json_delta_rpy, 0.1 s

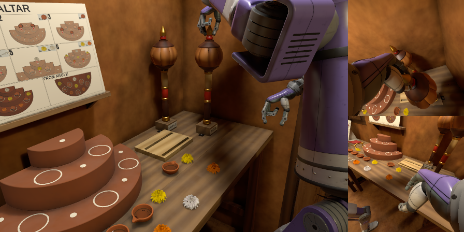R 286 -94 166, -30 29 -91, 69 72 0, 28, tips 15 17 124, 15 77 126, 6 43 75, -10 40 66. L 616 17 484, 0 0 -100, -65 -76 0, 22, tips 15 -28 125, 24 -65 126, 6 -65 125, -10 -40 65. Base. Camera -428 598 562, 87 -34 -37, -37 -93 -2

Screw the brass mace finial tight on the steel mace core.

{"left": {"rotation": {"roll": -0.1, "pitch": -0.1, "yaw": -2.4}, "grip": 0.06, "ring": {"ring_x": 0.0, "ring_y": -0.1, "ring_z": -1.2}}}
